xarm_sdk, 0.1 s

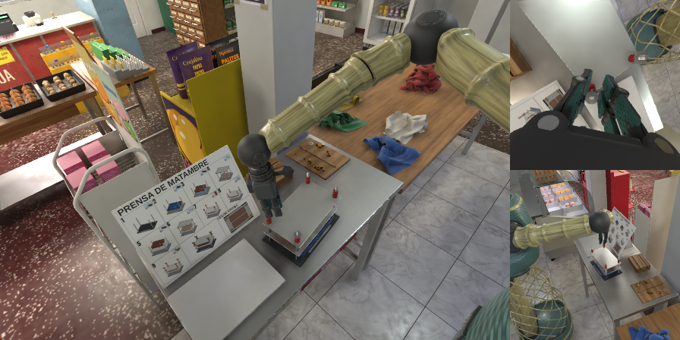R 680 -50 1050, -13 -12 -98, -72 70 1, 21. Base. Camera 275 301 1722, 59 -43 -69, -65 -76 -8
arm.set_servo_cartesian([680.0, -50.1, 1049.6, 179.4, -10.1, -134.1])
arm.set_gripper_position(162)
base.move(0.0, 0.0, 0.0)

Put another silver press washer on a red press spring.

arm.set_servo_cartesian([679.3, -50.2, 1047.4, 179.5, -10.1, -134.1])
arm.set_gripper_position(118)
